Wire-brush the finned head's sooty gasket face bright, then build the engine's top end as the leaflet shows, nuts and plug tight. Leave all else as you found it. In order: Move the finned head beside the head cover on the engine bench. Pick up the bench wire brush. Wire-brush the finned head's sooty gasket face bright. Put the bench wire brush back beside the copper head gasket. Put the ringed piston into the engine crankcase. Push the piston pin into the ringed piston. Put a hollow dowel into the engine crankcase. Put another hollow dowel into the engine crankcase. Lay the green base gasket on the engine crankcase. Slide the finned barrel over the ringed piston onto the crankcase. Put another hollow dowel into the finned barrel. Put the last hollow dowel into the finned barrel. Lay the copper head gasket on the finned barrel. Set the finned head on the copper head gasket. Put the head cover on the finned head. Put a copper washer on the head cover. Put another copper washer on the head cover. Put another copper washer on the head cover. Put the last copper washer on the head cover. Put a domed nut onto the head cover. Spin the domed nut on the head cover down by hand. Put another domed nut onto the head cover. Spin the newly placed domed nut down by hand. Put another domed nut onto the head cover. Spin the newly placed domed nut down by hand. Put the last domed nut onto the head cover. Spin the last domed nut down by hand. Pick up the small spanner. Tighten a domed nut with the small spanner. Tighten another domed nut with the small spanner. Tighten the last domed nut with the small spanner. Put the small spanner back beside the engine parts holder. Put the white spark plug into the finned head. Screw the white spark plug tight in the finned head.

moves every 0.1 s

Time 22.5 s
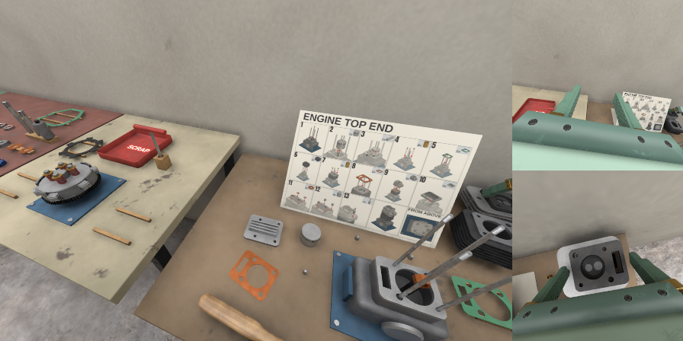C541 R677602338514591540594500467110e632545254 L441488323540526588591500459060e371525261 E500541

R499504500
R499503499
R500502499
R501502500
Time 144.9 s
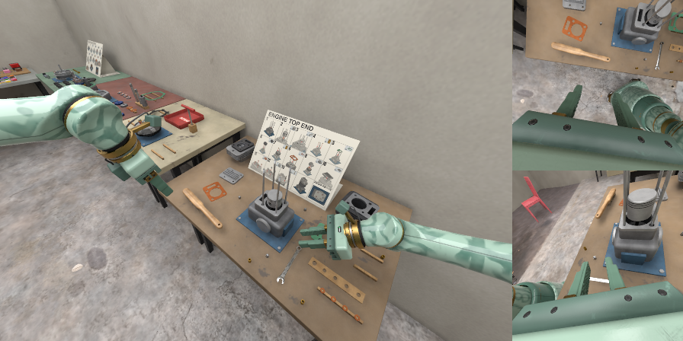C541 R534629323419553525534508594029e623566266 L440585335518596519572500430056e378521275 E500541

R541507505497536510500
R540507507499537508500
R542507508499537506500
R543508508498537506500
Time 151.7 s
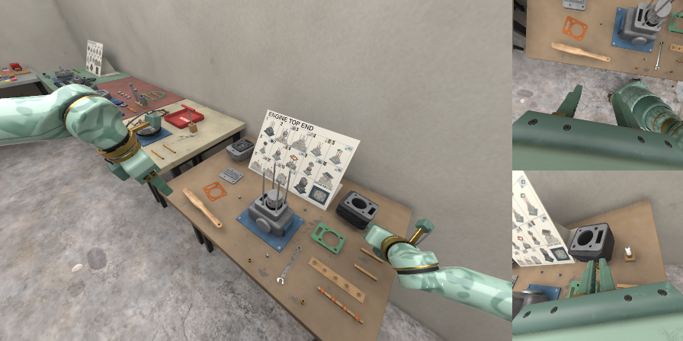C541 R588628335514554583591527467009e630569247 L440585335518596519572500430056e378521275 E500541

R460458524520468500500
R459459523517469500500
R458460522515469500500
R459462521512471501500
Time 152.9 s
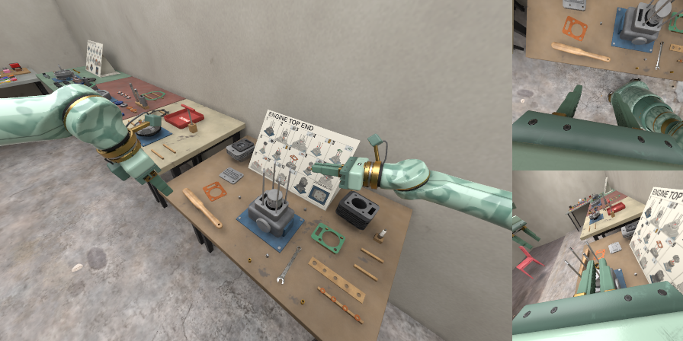C541 R538587357417531547554519582009e624554271 L440585335518597519572500430056e378521275 E500541

R468486505503472481500e475477541
R473491502503472478500
R478493500503473477500
R483496498502476478500
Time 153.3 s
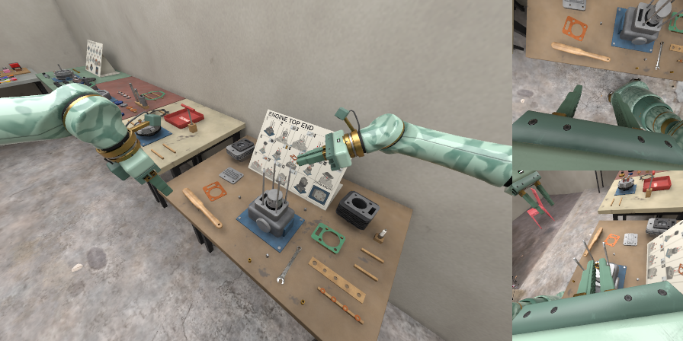C541 R528584358418555515520503598009e613544287 L440585334518597519572500430056e378521275 E500541

R488499497501480481500
R492500497501483485500
R495500497500487488500
R497500498500490491500
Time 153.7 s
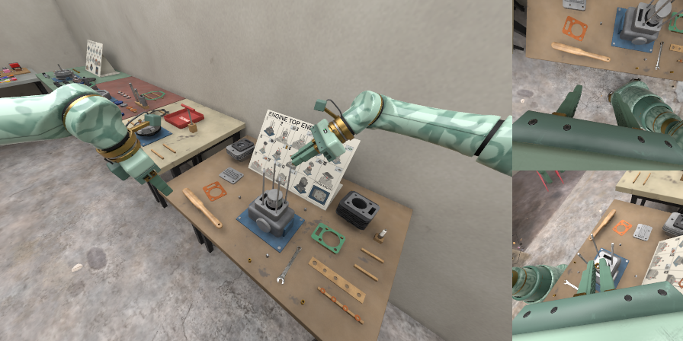C541 R525584357429571498498500600009e602536296 L440585334518597519572500430056e378521275 E500541

R498500498500493494500
R498500498500496496500
R499500499500498498500
R500500499500499499500
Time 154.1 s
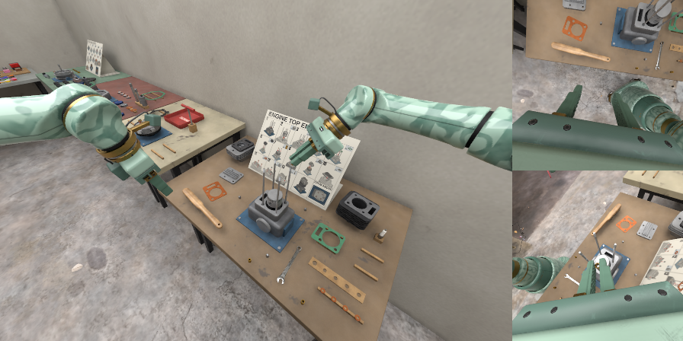C541 R524584357433574494492500600009e598534298 L440585334518596519572500430056e378521275 E500541

R500500499
hold
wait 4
R499500500
R499501501
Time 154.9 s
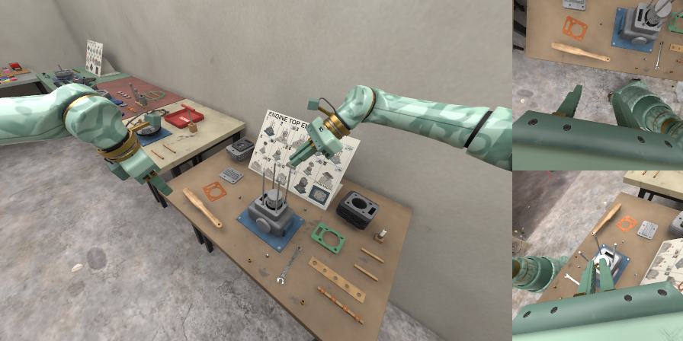C541 R524584357433574494492500600009e597534298 L440585334518596519572500430056e378521275 E500541

R498502501500499500500
R498502501
R498502501
R499503501
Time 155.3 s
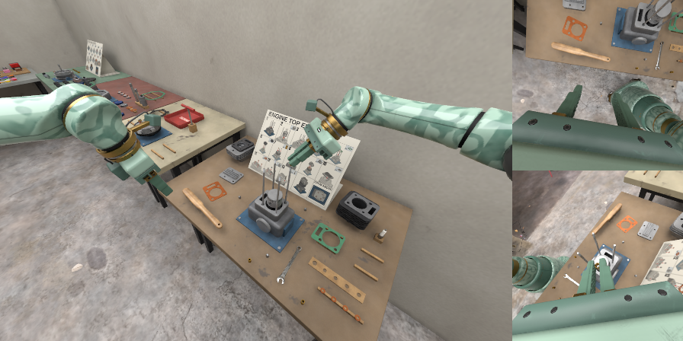C541 R523585358433574494491500600009e596535299 L440585334518596519572500430056e378521275 E500541

R500503500
R501503499
R501503499
R500503500
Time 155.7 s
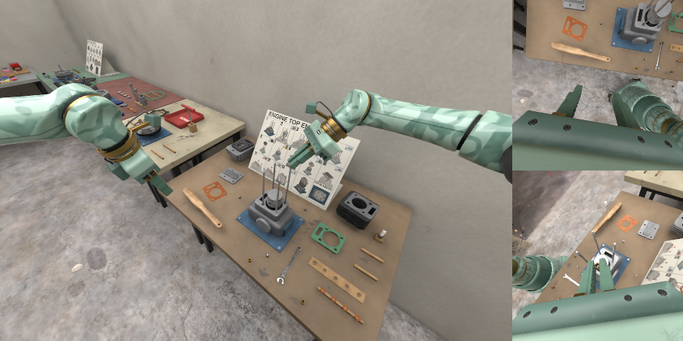C541 R523587358433574494491500600009e596536299 L440585334518596519572500430056e378521275 E500541

R500503500
R500503499
R500503499
R500503500
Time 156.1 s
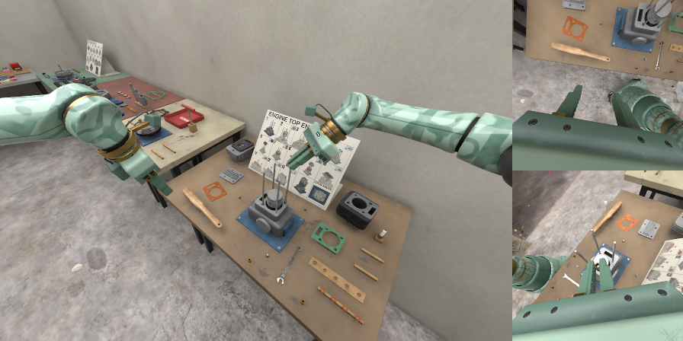C541 R523588358433574494491500600009e596536299 L440585334518596519572500430056e378521275 E500541

R500502500
hold
R500500499
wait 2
R500508500
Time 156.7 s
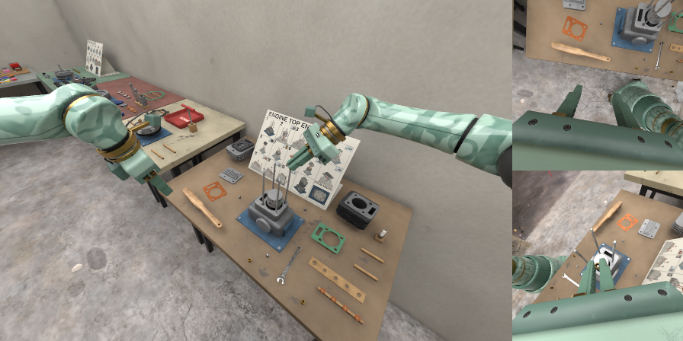C541 R523589358433574494491500600009e596537299 L440585334518596519572500430056e378521275 E500541

R500518500
R500527500
R500531500
R500534500
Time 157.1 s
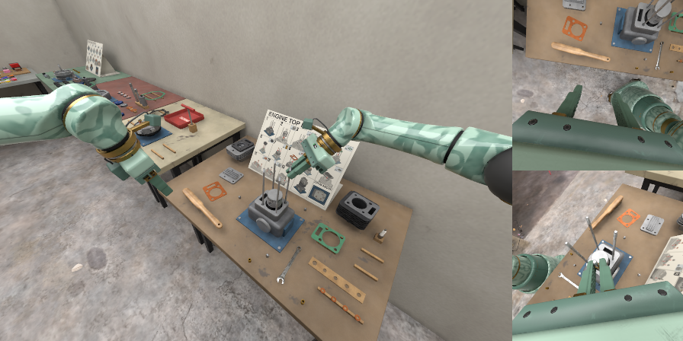C541 R523599358433574494491500600009e595542300 L440585334518596519572500430056e378521275 E500541

R500535500
R500534500
R500533500
R500530500
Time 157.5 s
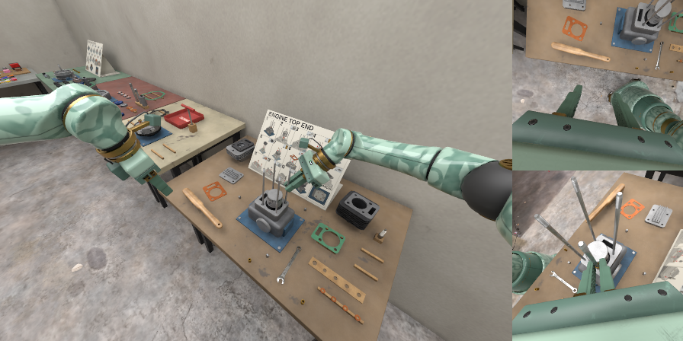C541 R523614358433574494491500600009e592551300 L440585334518596519572500430056e378521275 E500541

R500526501
R500520501
R500516501
R500512501
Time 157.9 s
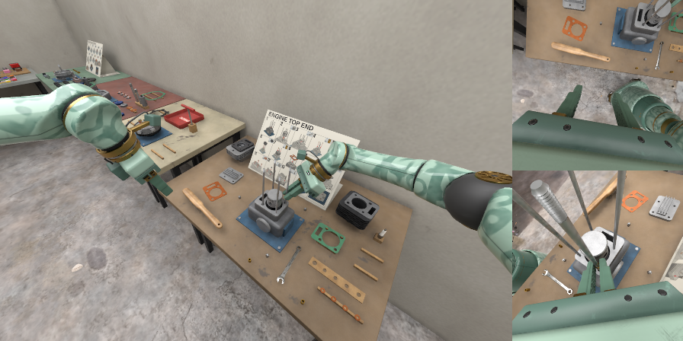C541 R523623358433574493491500600009e589556300 L440585334518596519572500430056e378521275 E500541

R500508501
R500505501
R500503501
hold
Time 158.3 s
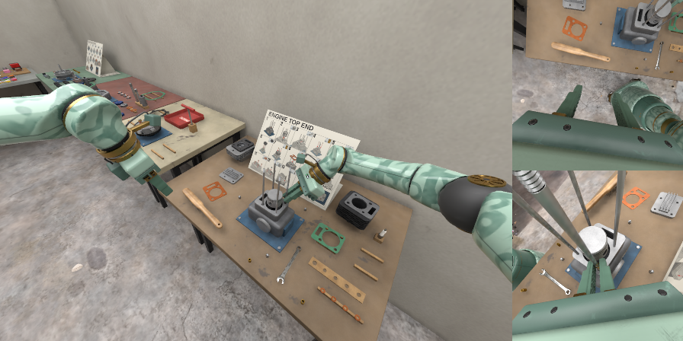C541 R523626357433574493491500600009e588558300 L440585334518596519572500430056e378521275 E500541

R500500501
hold
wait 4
R500500501501501500500
R501501500
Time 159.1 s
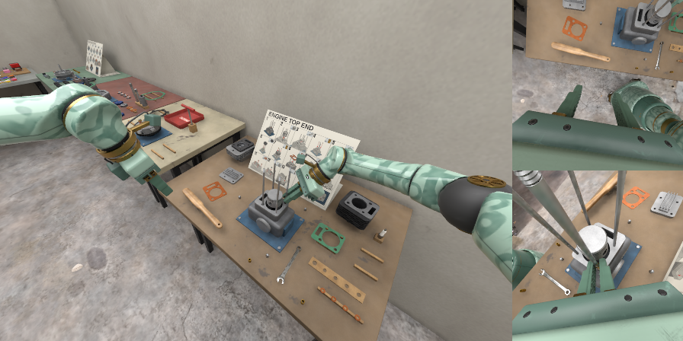C541 R523626357433574494491500600009e588558300 L440585334518596519572500430056e378521275 E500541

R501501500501501500500
R501502500
R501502500
R501503500
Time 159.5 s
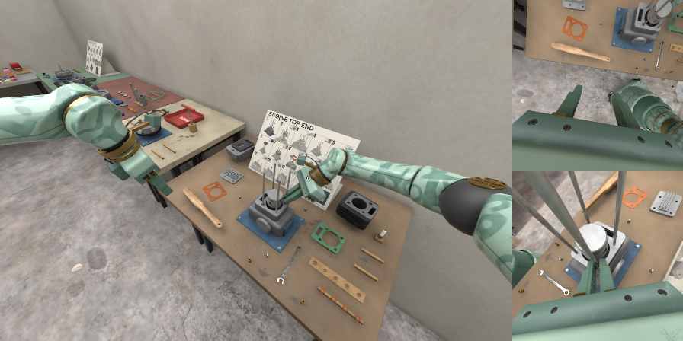C541 R523627357433574495492499600009e589559300 L440585334518596519572500430056e378521275 E500541

R500503500
R500503500
R500503500
R501503500
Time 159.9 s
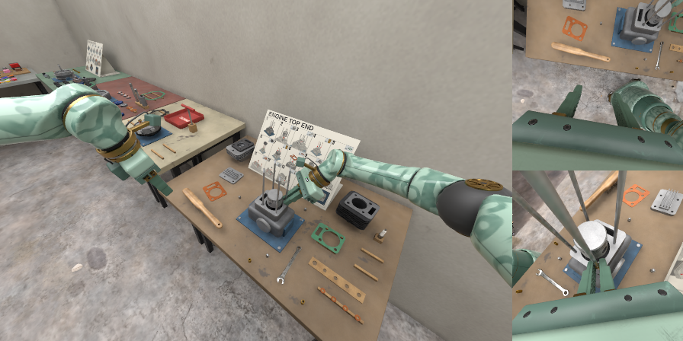C541 R523629357433574495492499600009e588560300 L440585334518596519572500430056e378521275 E500541

R501503500
R501503500
R500500500500500500500
hold
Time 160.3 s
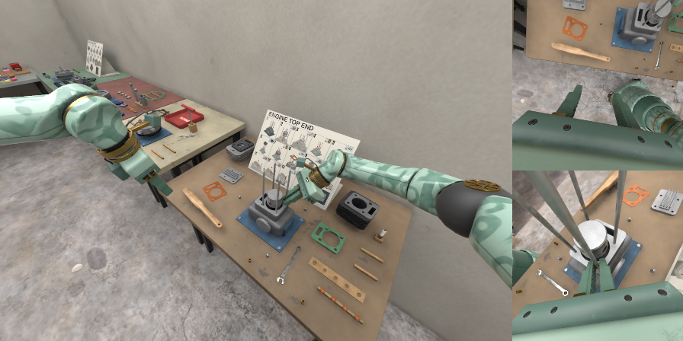C541 R523629357433574495492500600009e588560300 L440585334518596519572500430056e378521275 E500541

hold
hold
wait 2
R501499500500501499510 L512501494499505499500
L526505487498510498488
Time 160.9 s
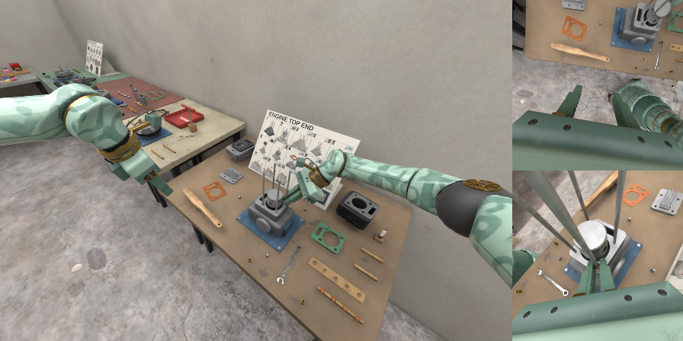C541 R523629357433574495492500600019e588560299 L442585334519596518570499428056e378521275 E500541

L539516481498515497500
R501498500 L546528477498518495491
R507495500 L549534476497520494500
R514491500 L549536476498520494494
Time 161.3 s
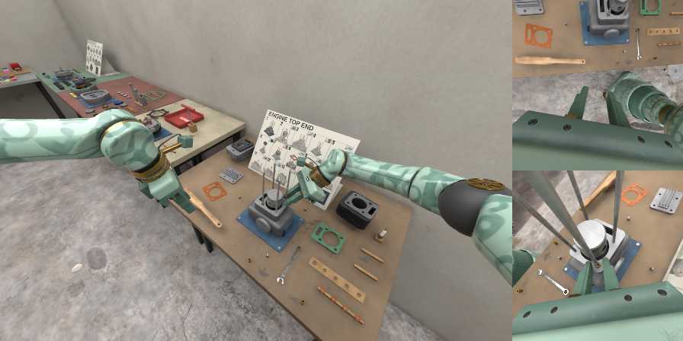C541 R525628357434575495492500600019e589559299 L460595325528596508550493414034e384526283 E500541

R522482498 L549536476499519493500
R527473495 L548536476499519493500e525523523
R529462486 L548536476500519492500e528524522
R529456476 L548537476500518492500
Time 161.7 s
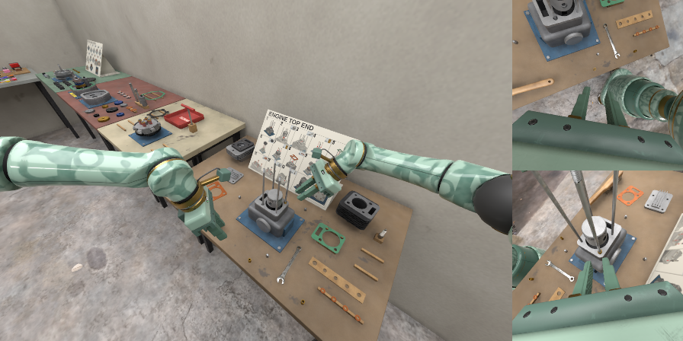C541 R535618355434575496493499600019e600552295 L480610315538592498523488404028e395535293 E500541

R528451469 L548537475500518491500
R526451467 L548536476501518491500
R526450467 L548536476502518490500
R525452468 L548536477502517490500
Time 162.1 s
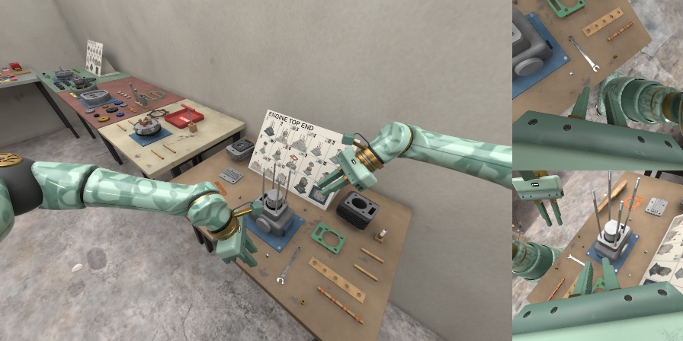C541 R547597343434575496493499600019e617541283 L501626305548587487496487401028e408550300 E500541

R521460473 L547536477503517489500
R516469479 L546536477503516489500
R509481487 L541532479503514490500
R504489493 L535527483503512491500
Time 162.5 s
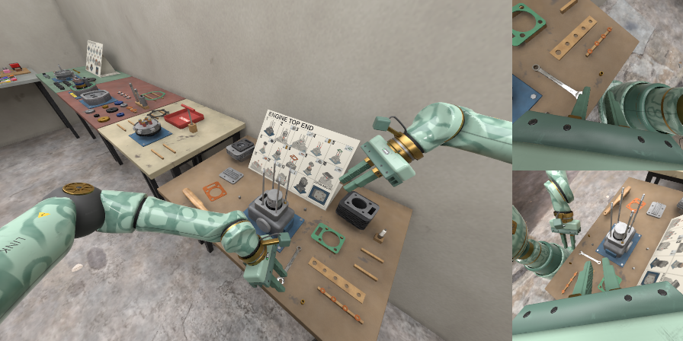C541 R554584334433574496493499600019e625536273 L520640296556580477472493404028e423566300 E500541

L528522487503509492500
L522517490502507494500
L515512493502505496500
L511508495501503497500
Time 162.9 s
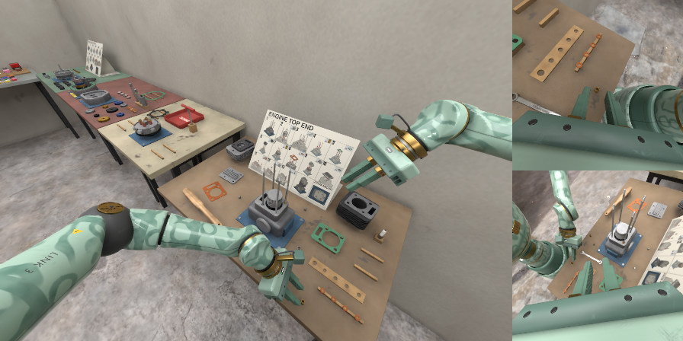C541 R554583333433574495492500600019e625535273 L530647291560575473461499408028e431575298 E500541

L506505497501502498500
L503503498
L502501499
hold
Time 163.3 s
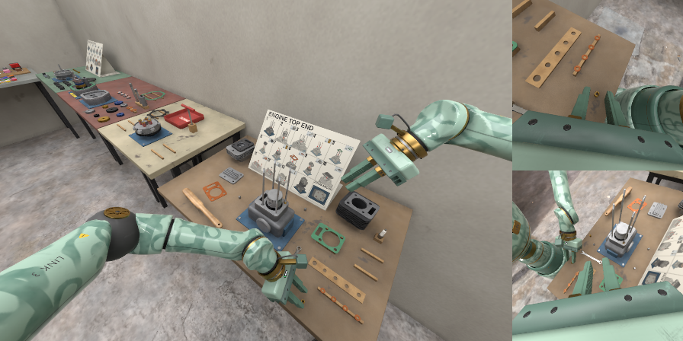C541 R554583333433574495492500600019e625535273 L532649290561574473459500409028e433576297 E500541

L500500499
hold
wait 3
L501501500500501500500
L501502499
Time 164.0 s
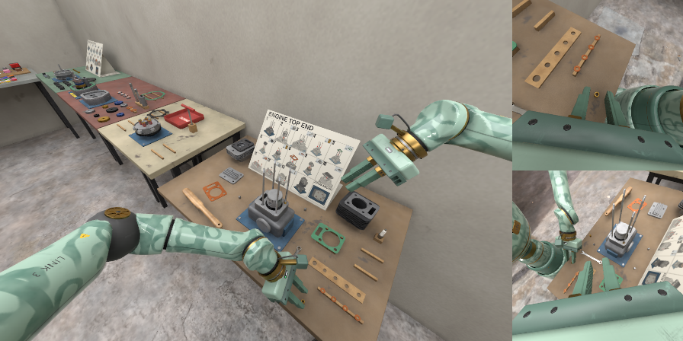C541 R554583333433574495492500600019e625535273 L532649290561574472459500409028e434577297 E500541

L502503498
L501504498
L501504499
L501504499
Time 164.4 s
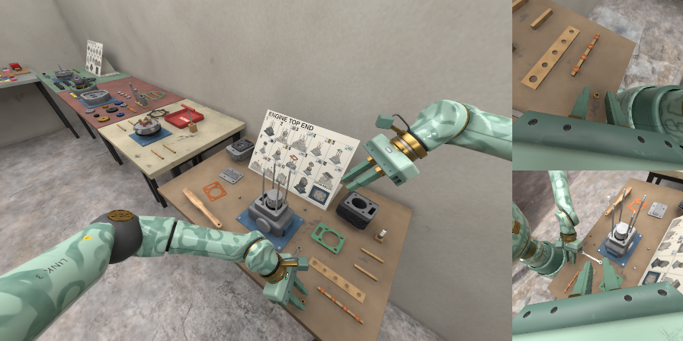C541 R554583333433574495492500600019e625535273 L533651290561574472458500409028e434578296 E500541

L502504499
L502504498500501499500
L501503498
L500504499
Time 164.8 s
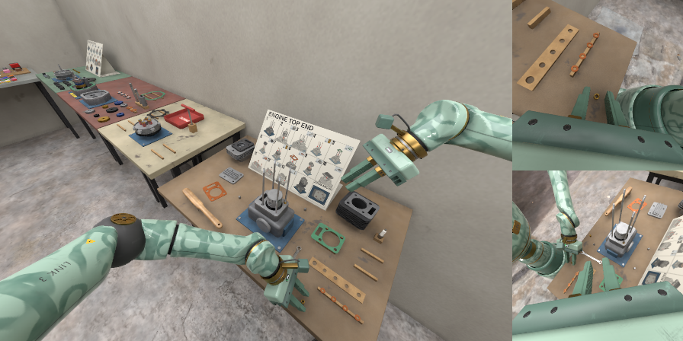C541 R554583333433574495492500600019e625535273 L533653289561574471457500410028e435579295 E500541

L500504500
L500504500
L500504500
L500503500
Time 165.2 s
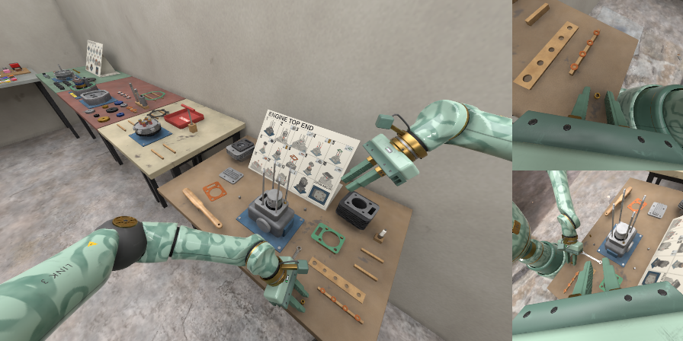C541 R554583333433574495492500600019e625535273 L533655289561574471457500409028e436581294 E500541

L500502500
L500502500
L500504499
L500500500
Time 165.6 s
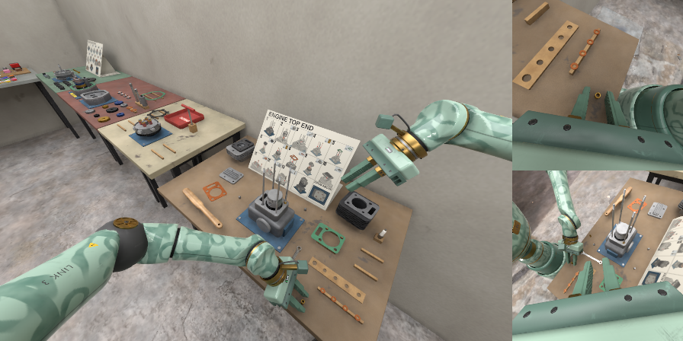C541 R554583333433574495492500600019e625536273 L533655289561574471457500410028e436581294 E500541

hold
hold
L500500499
hold
hold
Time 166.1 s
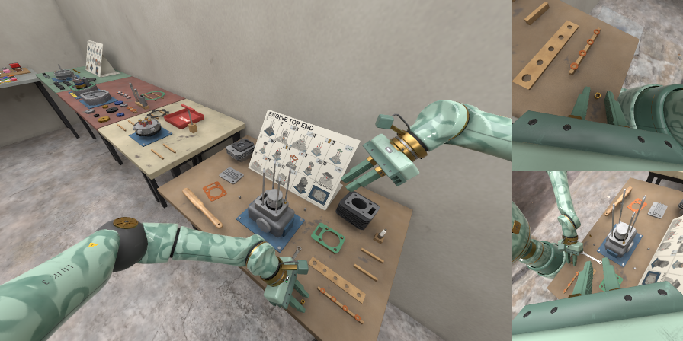C541 R554583333433574495492500600019e625535273 L533655289561574471457500409028e436581294 E500541

L500498499
L500497499500500500472
hold
hold
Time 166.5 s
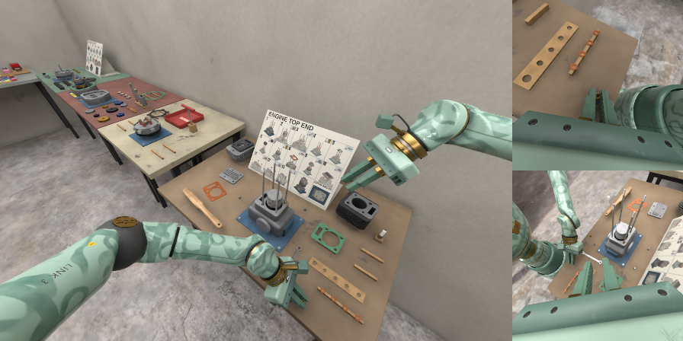C541 R554583333433574495492500600019e625535273 L533654289561574471457500409009e436580295 E500541

L500499500
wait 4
L500492500
L499483501
L497472507500498501500
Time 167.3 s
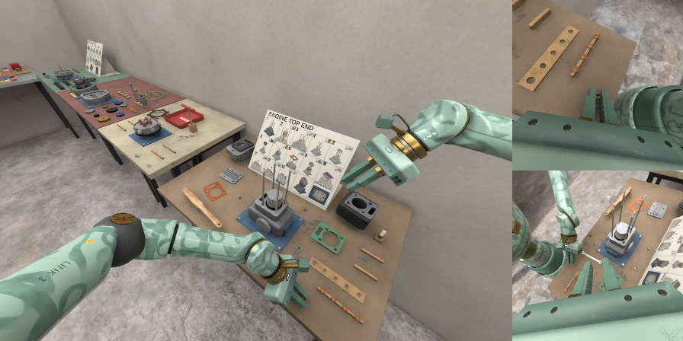C541 R554583333433574495492500600019e625535273 L533651289561574472458500409009e435578296 E500541

L494463515500496501500
L488455527501494501500
L484451536500492501500
L481448540500491501500
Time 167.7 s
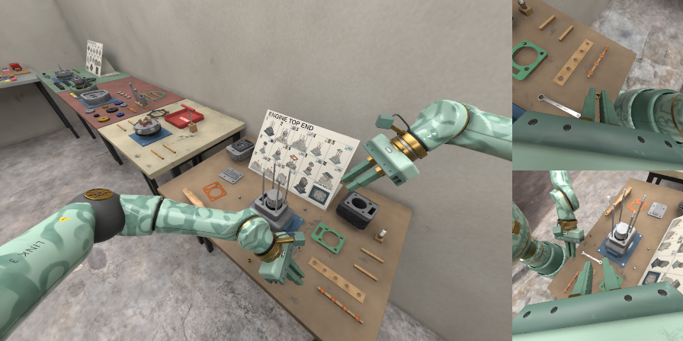C541 R554583333433574495492500600019e625536273 L528634300562575478466500406009e427566301 E500541

L481447541500492501500
L481447540500492500500
L481447538500492500500
L481446538500492500500
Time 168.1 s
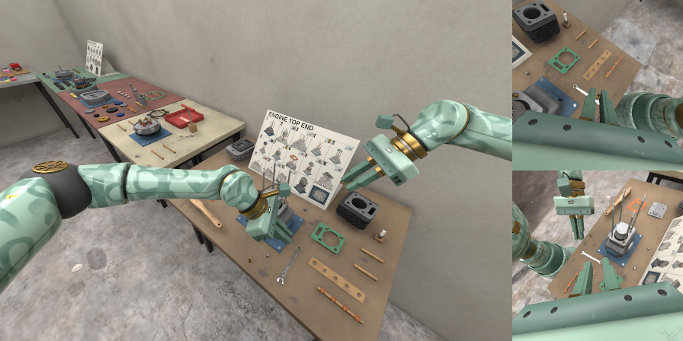C541 R554583333433574495492500600019e625536273 L520611317564576485477500403009e418552303 E500541

L481447539500492500500
L481449542500491500500
L481452544500490500500
L483462543500490499500
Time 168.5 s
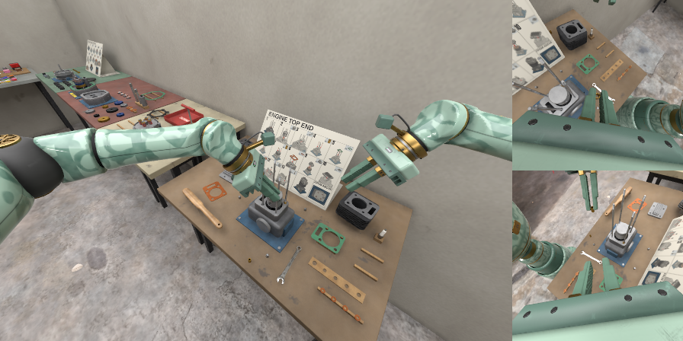C541 R554583333433574495492500600019e625535273 L513592332565576493488500401009e413541303 E500541

L485473541501490499500
L489485535501491499500
L492493530501492499500
L495499522500493499500
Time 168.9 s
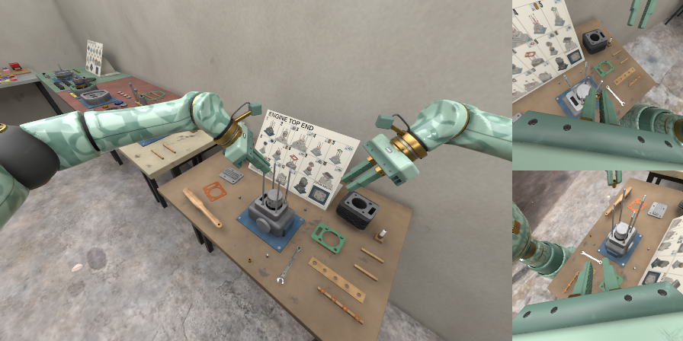C541 R554583333433574495492500600019e625535273 L507582350566575502503500400009e414538303 E500541

L496502516500495500500
L498502510500497500500
L499501505
L499500502500499500500
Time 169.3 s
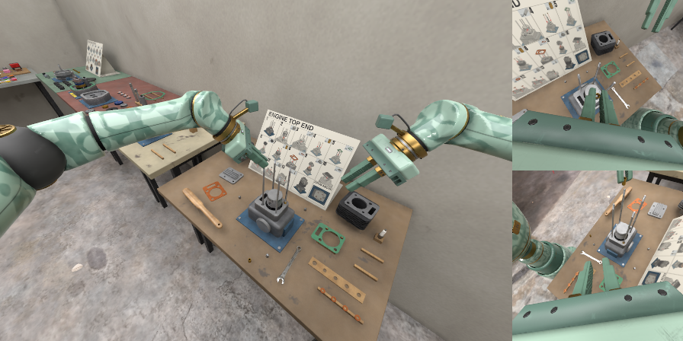C541 R554583333433574495492500600019e625535273 L506583355566575505508500400009e415539303 E500541

L499500501
hold
hold
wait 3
L501500500
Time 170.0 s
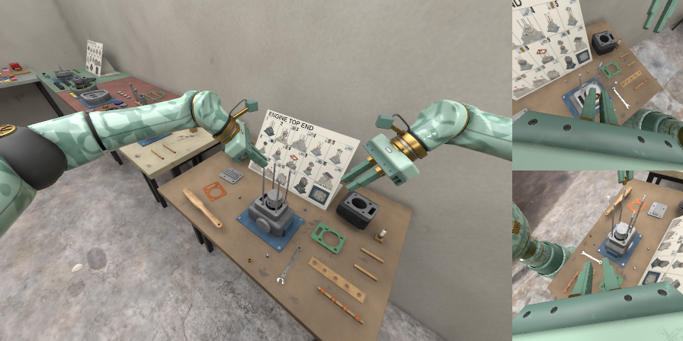C541 R554583333433574495492500600019e625535273 L506583356566575506509500400009e416539303 E500541

L501501500
L501502500
L501502501
L501502501
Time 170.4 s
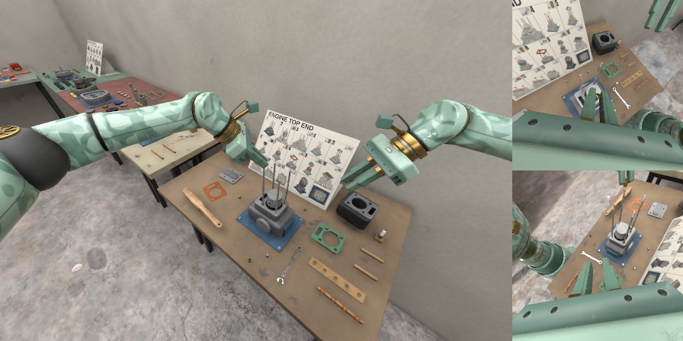C541 R554583333433574495492500600019e625535273 L506584356566575506509500400009e416539304 E500541

L501503500
L500504499
L500503499
L500503499
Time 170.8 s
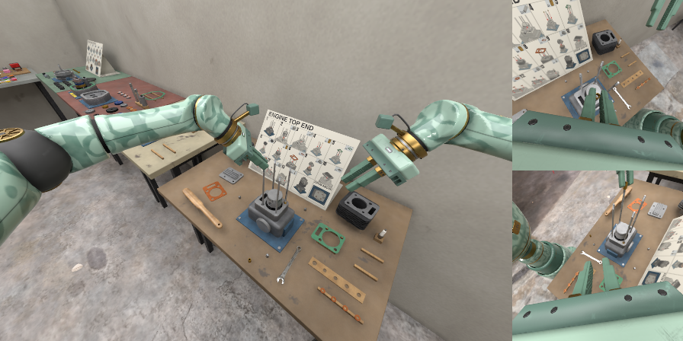C541 R554583333433574495492500600019e625535273 L506586356566575506509500400009e416540304 E500541

L500503500
L500503500
L500503499
L500504499
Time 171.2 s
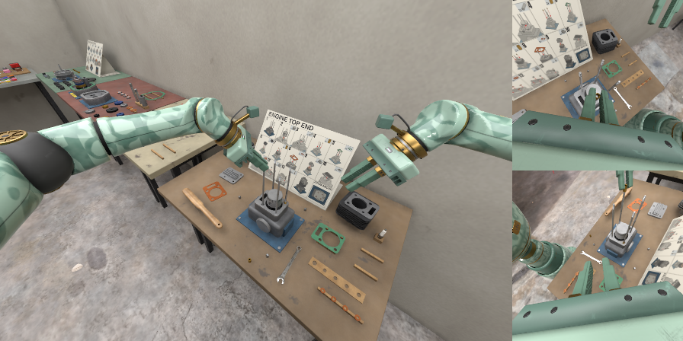C541 R554583333433574495492500600019e625536273 L506587356566575506509500400009e417541304 E500541

L500503500
L500502500
hold
hold
hold
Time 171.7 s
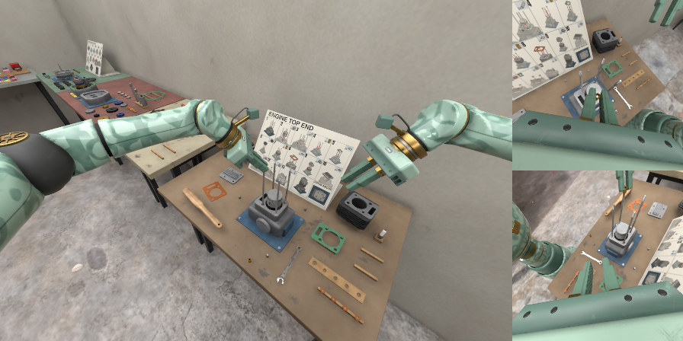C541 R554583333433574495492500600019e625535273 L506588356566575506509500400009e417541304 E500541

L500508499
L500518499
L500527500
L500531500
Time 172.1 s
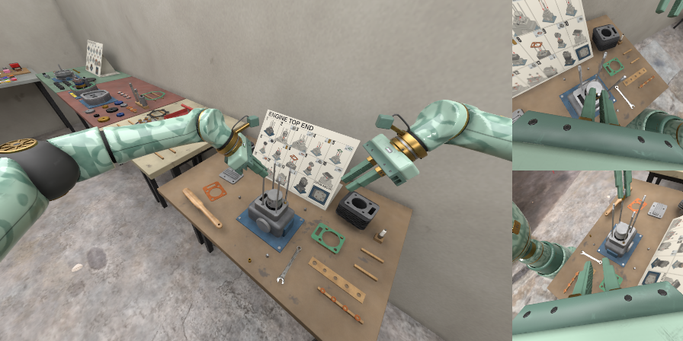C541 R554583333433574495492500600019e625535273 L506593356566575506509500400009e417545304 E500541

L499535500
L499535500
L500535500
L500534500
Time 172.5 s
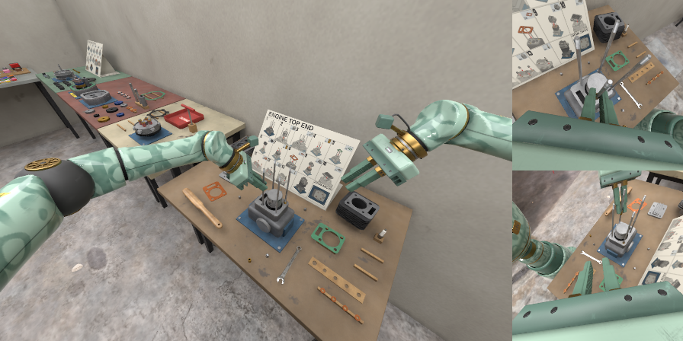C541 R554583333433574495492500600019e625535273 L506610356566575506508500400009e419554303 E500541

L499530500
L499525500
L500520500
L500516500
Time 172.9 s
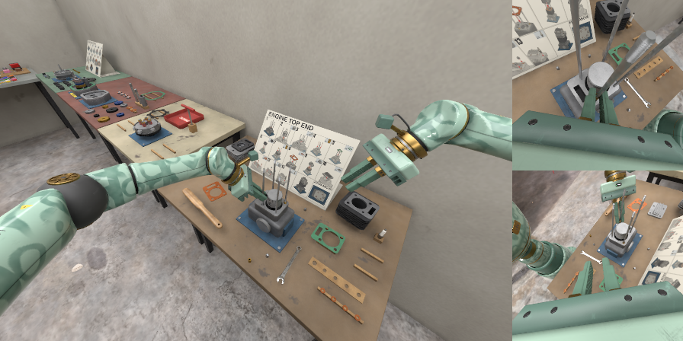C541 R554583333433574495492500600019e625535273 L506620356566575506509500400009e422560302 E500541

L499511500
L499508500
L500505500
hold
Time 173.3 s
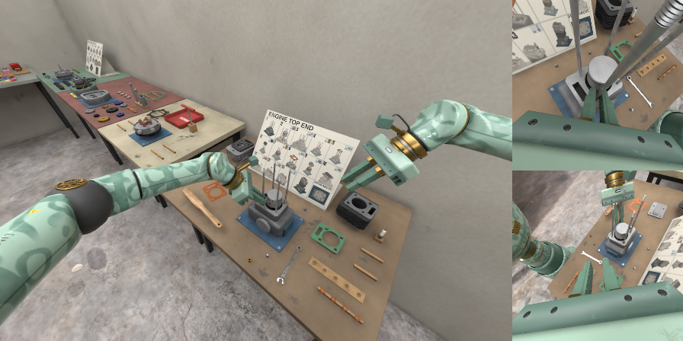C541 R554583333433574495492500600019e625535273 L506625356566575506509500400009e423563301 E500541

L499501500
hold
hold
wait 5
L499501500501499500500
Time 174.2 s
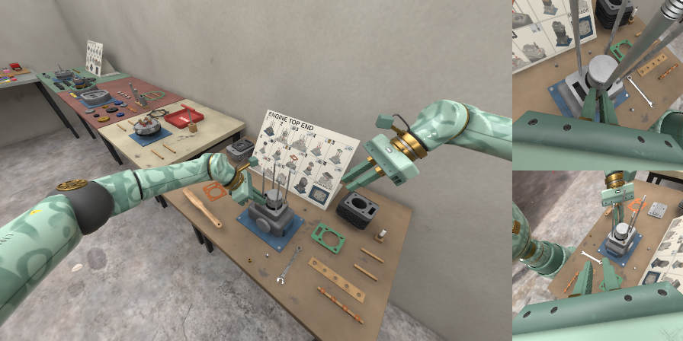C541 R554583333433574495492500600019e625536273 L506625356566575506509500400009e423563301 E500541

L499502500
L499503500
L499503500
L499503500500500500500
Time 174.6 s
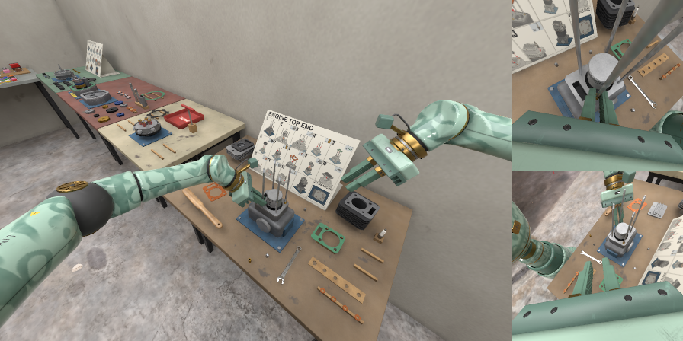C541 R554583333433574495492500600019e625535273 L506626356567574507509501400009e423564301 E500541

L499503500
L499503500
L499503500
L499503500
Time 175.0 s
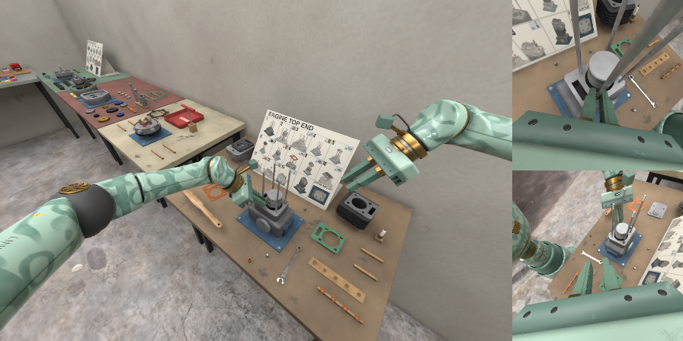C541 R554583333433574495492500600019e625535273 L506628356567574507509500400009e423565301 E500541

L499504500
L500500500
hold
hold
